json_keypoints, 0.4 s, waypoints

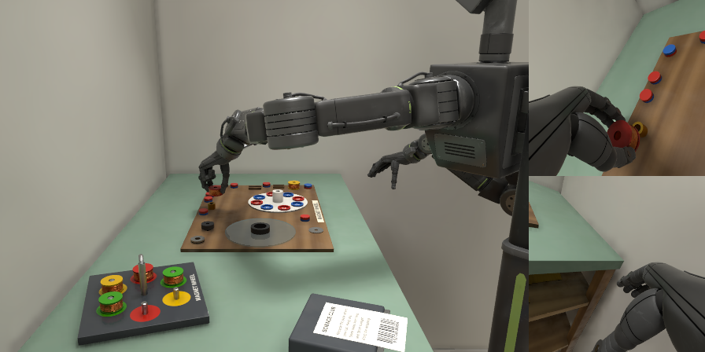R 430 -146 13, 20 29 -93, 98 -5 20, 81, tips 13 -10 103, 18 89 104, 3 90 105, -11 90 102, -24 88 86. L 548 429 75, 1 0 -100, -94 -34 -1, 29, tips 13 -20 105, 20 -60 106, 5 -61 105, -8 -35 48, -18 -35 43. Base. Camera -411 1044 430, 75 -61 -27, -63 -77 -1
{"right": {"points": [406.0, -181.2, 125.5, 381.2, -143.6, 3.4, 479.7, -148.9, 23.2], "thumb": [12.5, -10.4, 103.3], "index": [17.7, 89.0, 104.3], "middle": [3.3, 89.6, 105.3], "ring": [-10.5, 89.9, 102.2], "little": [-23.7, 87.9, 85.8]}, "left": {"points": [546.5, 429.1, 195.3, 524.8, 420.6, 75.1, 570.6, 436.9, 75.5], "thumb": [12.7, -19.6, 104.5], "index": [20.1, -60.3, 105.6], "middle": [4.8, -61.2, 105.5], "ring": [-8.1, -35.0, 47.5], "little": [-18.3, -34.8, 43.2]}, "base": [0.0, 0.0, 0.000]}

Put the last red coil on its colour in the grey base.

{"right": {"points": [406.3, -181.5, 125.5, 381.7, -143.9, 3.4, 480.1, -149.2, 23.3]}, "left": {"points": [461.1, 520.7, 210.7, 447.7, 511.7, 90.6, 476.2, 529.5, 90.7], "thumb": [14.6, -42.4, 96.9], "index": [18.1, -48.1, 102.4], "middle": [4.9, -47.9, 101.2], "ring": [-8.6, -35.8, 46.7], "little": [-17.8, -34.1, 43.8]}}
